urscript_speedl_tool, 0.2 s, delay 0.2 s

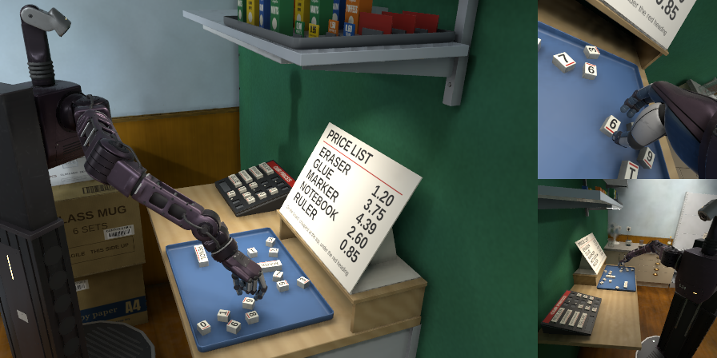R -43 709 932, -1 100 0, 96 1 -27, 30, tips 12 18 104, 20 61 106, 5 61 106, -8 34 55, -18 33 50. Base. Camera 758, 0 40 92, 100 -1 0

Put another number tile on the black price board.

speedl(in_tool([0.002, -0.003, 0.034, 0.00, 0.00, 0.00]), a=5)
rq_move(159)
set_thumb([0.000, 0.000, 0.000])
set_index([0.000, 0.000, 0.000])
set_middle([0.000, 0.000, 0.000])
set_ring([0.000, 0.000, 0.000])
set_little([0.000, 0.000, 0.000])
set_base([0.000, 0.000, 0.00])
